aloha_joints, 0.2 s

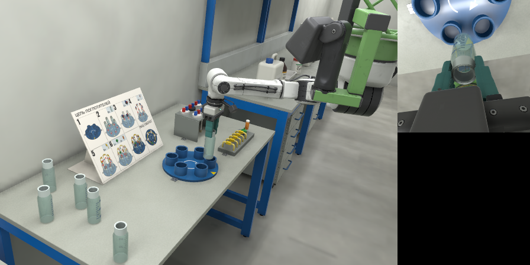R joints 84 72 -93 107 72 -92 38, 745 -309 999, 0 0 -100, -26 -97 0, 33. Torso joints 536. Base. Camera 562 937 1583, 17 -89 -42, -97 -23 10
[1.471, 1.264, -1.628, 1.873, 1.264, -1.608, 0.666, 0.36, 0.536, 0.000, 0.000, 0.000]

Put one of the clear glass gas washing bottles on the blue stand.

[1.484, 1.276, -1.634, 1.763, 1.268, -1.565, 0.551, 0.29, 0.536, 0.000, 0.000, 0.000]
